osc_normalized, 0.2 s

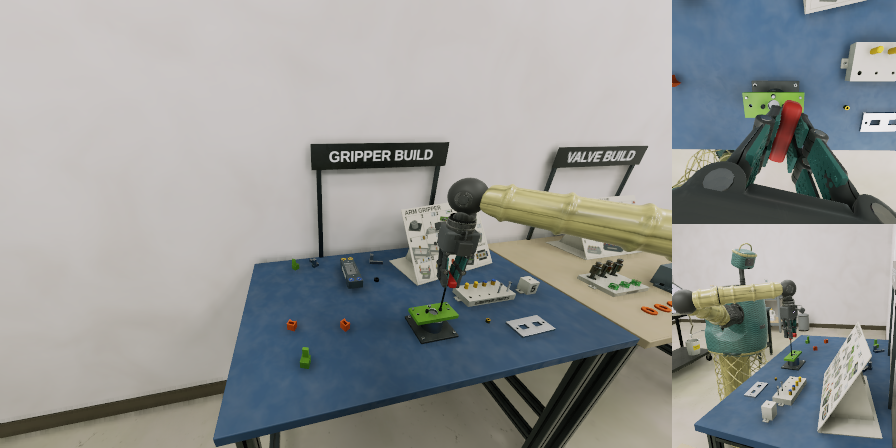R 648 -332 183, 0 1 -100, -12 -99 -1, 19. Base. Camera 142 -4 559, 92 -3 -39, -3 -100 0

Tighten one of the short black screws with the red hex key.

[-0.003, 0.001, 0.000, -0.001, 0.007, -0.631, 1.00, 0.000, 0.000, 0.000]
